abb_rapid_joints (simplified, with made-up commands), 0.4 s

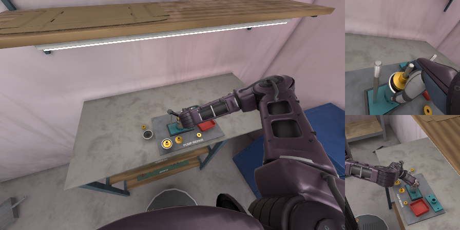R joints 91 35 -125 116 31 -73 148, 503 -106 1000, 21 27 -94, 79 -61 0, 51, tips 13 5 105, 20 68 105, 5 69 105, -8 34 54, -18 33 49. Torso joints 807. Base. Head -7 52. Camera 126 -11 1522, 62 -7 -78, -12 -99 0
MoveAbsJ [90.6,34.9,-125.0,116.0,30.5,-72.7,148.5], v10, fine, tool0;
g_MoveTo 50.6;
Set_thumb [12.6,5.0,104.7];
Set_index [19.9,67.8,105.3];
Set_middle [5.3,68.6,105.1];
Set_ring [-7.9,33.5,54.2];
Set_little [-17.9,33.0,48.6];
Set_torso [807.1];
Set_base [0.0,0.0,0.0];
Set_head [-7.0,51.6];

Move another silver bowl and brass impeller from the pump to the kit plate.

MoveAbsJ [91.6,34.9,-125.2,116.6,31.2,-72.8,148.5], v30, fine, tool0;
g_MoveTo 34.8;
Set_thumb [15.6,47.0,93.7];
Set_index [17.9,45.8,100.3];
Set_middle [4.3,45.6,98.1];
Set_ring [-7.9,33.5,50.7];
Set_little [-17.2,32.8,45.5];
Set_torso [810.3];
